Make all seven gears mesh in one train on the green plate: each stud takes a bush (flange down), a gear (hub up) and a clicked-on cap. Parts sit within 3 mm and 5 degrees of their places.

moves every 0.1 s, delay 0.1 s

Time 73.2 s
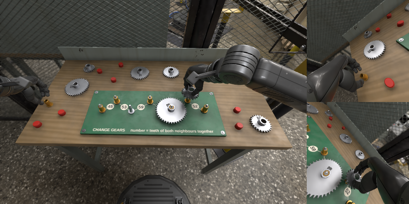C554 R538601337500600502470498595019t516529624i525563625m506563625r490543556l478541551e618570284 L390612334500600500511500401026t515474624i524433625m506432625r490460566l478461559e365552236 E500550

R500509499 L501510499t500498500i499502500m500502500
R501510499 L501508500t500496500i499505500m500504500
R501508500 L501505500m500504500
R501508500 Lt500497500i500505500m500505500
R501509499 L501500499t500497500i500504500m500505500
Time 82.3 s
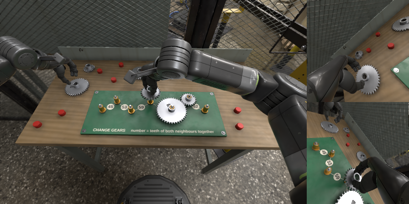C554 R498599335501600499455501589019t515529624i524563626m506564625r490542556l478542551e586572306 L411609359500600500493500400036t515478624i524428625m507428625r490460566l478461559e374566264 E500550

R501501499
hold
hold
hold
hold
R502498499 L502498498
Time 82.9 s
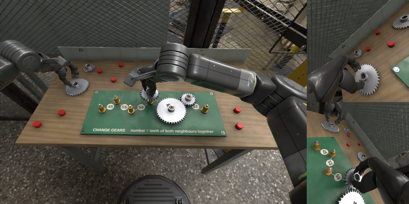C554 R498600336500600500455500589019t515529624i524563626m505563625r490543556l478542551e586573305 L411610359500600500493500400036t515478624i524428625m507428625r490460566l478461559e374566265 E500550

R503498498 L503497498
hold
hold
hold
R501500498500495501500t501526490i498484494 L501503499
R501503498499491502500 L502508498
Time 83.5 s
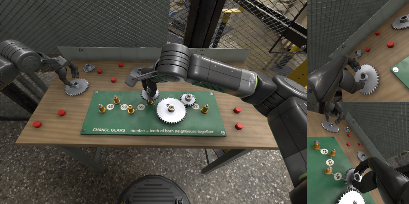C554 R498600335500600500455500589019t515529624i524563626m505563625r490543556l478542551e586573305 L412610359500600500493500400036t515478624i524428625m507428625r490460566l478461559e374566265 E500550

R501506498499494501500 L502511498
R501508498500498500500 L501512499t500499500i500502500m500502500
R501508499 L500510499t500496500i500504500m500504500
R501508499 L501506499m500504500
R501508499 Li500504500m500504500e499497500
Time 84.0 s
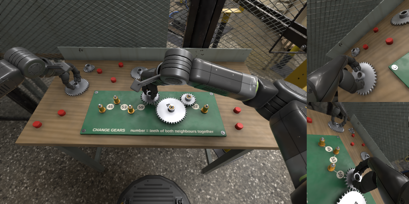C554 R498605335499600499447500585019t514529624i525562626m505564625r490543556l478542551e589576303 L412616359500600500493500400031t515476624i524430625m507430625r490460566l478461559e374568264 E500550

R501508499 L501499499t500497500i500504500m500504500
R501506499 Li500504500m500504500
R501504499 Li500504500m500504500
R501501499 Lt500497500i500504500m499500500
Lt500502500i500502500
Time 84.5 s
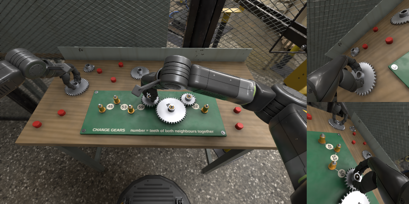C554 R498609335499600499447500585018t514529624i525562626m505563625r490543556l478542551e589578302 L412616359500600500493500400023t515473624i524435625m507435625r490460566l478461559e374567264 E500550

Lt500492498i499504499m500505498r500500499l500500499
Lt501484496i498507498m500509497r500500497l501500497
R501499499t503530488i496483494m500485493 Lt501487497i498506498m500507498
R501501499t504534486i496481493m500483492e501498500 Lt501483495i498509497m499508497r500500497
R501504499t503526490i497485495m500487494 Lt502480493i498511496m499510496r500500497l501499497
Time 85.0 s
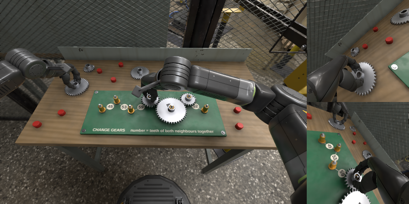C554 R498610335499600499447500585018t514529624i525562626m505563625r490543556l478542551e589578302 L412616359500600500493500400020t515471624i523436625m506436625r490460563l479461557e374567264 E500550

R501503499t501509497i499495498m500495498 L501497499t502478492i498512496m500512495
R501501499t500499500i500501500m500501500 L501495499t503477492i498513496m500512495r500500497
Rt500499500i500502500m500502500 L501489499t503476492i498514496m500513495r500500497l500500498
R501496499t500499500i500502500m500502500 L501480499t503472490i498516495m499515494l500500498
R501488499t500499500i500503500m500503500 L505467498t503468487i498517494m499516493r500499497
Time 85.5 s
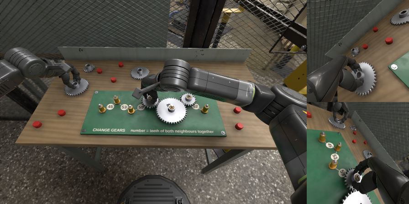C554 R498611335499600499447500585023t514526624i525564626m505565625r490543556l478542551e589578302 L412614358500600499493499400019t516471624i524437625m506437625r490460559l479460553e374566264 E500550

R501479499t500496500i500507500m500505500r500499501l500499501 L510457495501501500500t503467486i497518493m500517492l500499499
R500472504500499500500t500494500i499508500m500506500r500499502l500498504 L521456489501503499500l500499499
R498471511t501496500m501505500r500498506l500499503 L531463483500503500500r500499499
R494479522500499500500r500499504l501499505 L540476479500503500500
R492489530500499500500l501499504 L544486477500504500500r499499499l500499499
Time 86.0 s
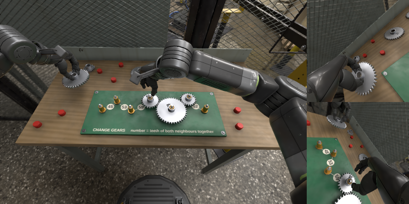C554 R497599339499600499446500584036t515521624i524572626m506572625r490541560l478540554e587573305 L422597353500600500490500401019t516471624i523437625m507437625r490458557l479459551e374563266 E500550

R491496534501498500500r500498503l501499504 L545493476500504500500
R491498535r500498503l500500502e484492507 L546495476500504500500
R491499534501499500500r500499503l500500502 L546497475499504500500
R491498534 L546497475499504500500
R491499534501499500500r500501501 L545497475500504500500e515504522
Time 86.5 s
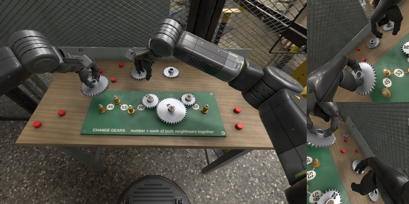C554 R491598360500600499444501583036t515521624i524572626m506572625r490539564l479539559e576568309 L449595339500600500482500402019t516471624i523437625m507437625r490458556l478458551e379566274 E500550

R491500535501499500500r500501501 L546497475500504500500e518503525
R491503534501499500500r500501501 L546497476500503500500e524505528
R492506533501499500500r500500501 L545497476500503500500e527506528
R493514529501498500500 L541500477500504500500e527506525
R494521524 L535503481499504500500e524507521
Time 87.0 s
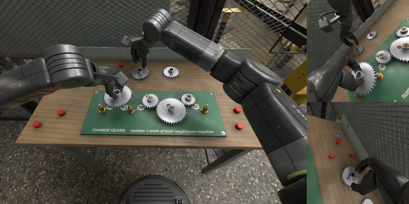C554 R486600377501600499442501582036t515521624i524572626m506572625r490540565l479539560e564565312 L471595328500600500476500403019t516471624i523437625m507437625r490458556l478458551e389568286 E500550

R496523515 L523508487499503500500e516508512
R498520506 L511509494e507507503
R500511501 L505506497500501500500e501504500
L502500498
R502500498
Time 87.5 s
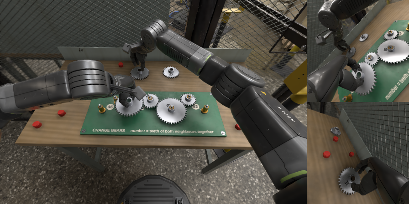C554 R484610383501600500441501581036t515521624i524572626m506572625r490540566l479539560e557568311 L480600323500600500472500404019t516471624i523437625m507437625r490458556l478458551e397572291 E500550

Li498517493r500499500
R501500499
R500503499 L501499499501501501500
R500508498 L501502499502501502500
R501511498 L502505499501501502500i497515494
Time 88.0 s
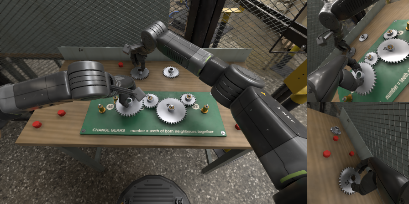C554 R484612383500600500441500581036t515521624i524572626m506572625r490540566l479539560e557569311 L479601323499600501471501404019t515471624i525438625m507437625r490457556l478458551e397572291 E500550

R501511498t500503500i499496500m500497500 L502506499
R501509499t500505500i499494500m500495500 L501506499
R501506499i500494500m500495500 L500507499
Rt500504500i500494500m500495500 L501507499
Rt500504500i500494500m500495500 L501507499
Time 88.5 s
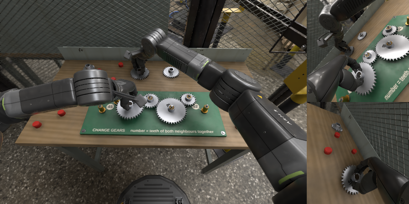C554 R484616383500600500442500581026t515526624i524566626m506567625r490540566l479539560e557572310 L479606323498600501471500404019t515471624i525437625m507437625r490457556l478458551e396575290 E500550

Rt500504500i500494500m500495500 L501505499
Rt500501500i500497499m500499500 L501503499
Rt501514496i499492497m500494497r500501499l500500499 L501500499
Rt503527490i498486494m499488494r500500497l501500497
Rt504535485i497481493m499484492
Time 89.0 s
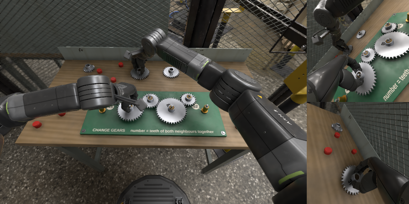C554 R484616383500600500442500581021t515528624i524564626m506564625r490540565l479539559e557572310 L479609323498600501471500404019t515471624i525437625m507437625r490457556l478458551e396576289 E500550

Rr500500497 Lt504467485m498518491
R501498499t503533486i496480493m500484493r500500497l501500497 L501497499
R501491499t502532486 L501499499t504468486m498517491
R502482499t502531487i496481493r500500497 L501504499t502476491i498511496m499513494
R503470497m500485494r499500497l500500498 L501504499t501492498i499504499m500505498
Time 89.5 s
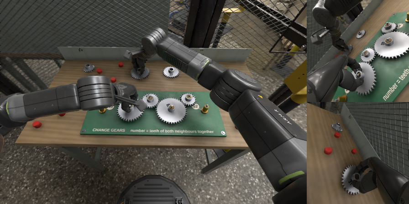C554 R484614383501600500442501581019t514529624i524563626m506564625r491540560l480539555e557571310 L479610323498600501471500404018t516470624i525437625m505437625r490457556l478458551e396577289 E500550

R506461493 Lt500501500i500499500m501499500
R512461489 Lt500501500m501498500
R518467484500501501500t505531487r500501498l500501498e525488501 L501496499t500501500i500498500m501498500
R523475480e532493498 L501488499t500501500i500498500m500498500
R527482477500501500500e534498496 L500479500t500505500i500494500m500495500r500501501l500501501
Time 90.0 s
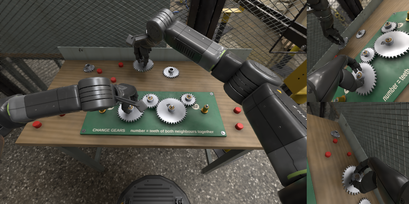C554 R490599378500600500442500582019t513530624i523563626m506564625r490540557l479540552e565566311 L479610323498600501471500404024t516473624i525435625m506434625r490457556l478458551e396577289 E500550

R529489475e535502493 L493471507500499500500t499506500i499493500m500494500r500502504
R529493475499502500500t506531487m499484492r500502500l500501499e534503491 L485469516500497500500i499495500m500495500r500501503l501502505
R529496474e534504489 L476479525500497500500r500501507l501501504
R529498474500501500500e533504487 L469492532500497500500l501502504
R529497475500501500500m500485493r499501499l500501500 L466497536500497499500l500501505
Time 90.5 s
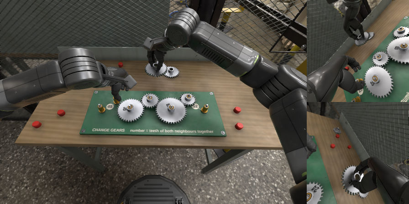C554 R507595363500600501445500583019t514529624i523563626m505564625r490542557l478541551e588567306 L469598334498600501475500403036t515479624i524428625m506428625r490459563l479461556e390569287 E500550

R529497475499501500500 L466498536500497499500r500500502
R529498475499501500500 L467500535500497500500r500500502
R529498474 L467499536501497500500t500499500
R529498474500501500500 L467499536501497500500
R530498474500502499500 L466498536501497500500e497494499
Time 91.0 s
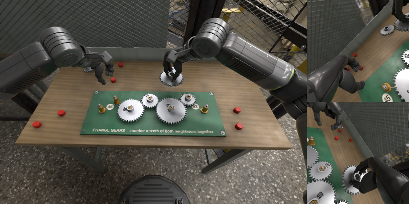C554 R523595350500600501446499584019t514529624i523563626m505564625r490543556l478542551e605569296 L450598355499600500480500402036t515479624i524428625m506428625r490459566l478461560e386567282 E500550

R529497475 L467498535501497500500
R529497475499501500500 L466498536501497500500
R528498475499501500500 L467499535500497499500
R529498475500501500500e526493472 L467499535500496500500
R529497475500501500500e527491469 L467500535501496500500
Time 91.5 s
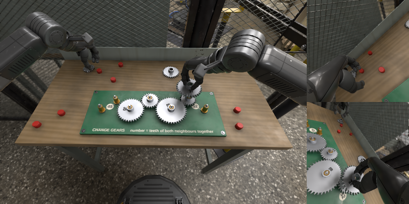C554 R539595337500600501449500586019t514529624i523563626m505564625r489543556l478542551e620567282 L432598375500600499486499401035t515478624i524428625m506428625r490459566l478461560e387565285 E500550

R529498475499502500500e525491468 L468503535501497500500
R528501475e523491466 L470514532501497500500
R525504477500501500500 L475522527501497500500
R518508484 L484525516
R509510492 L494520506
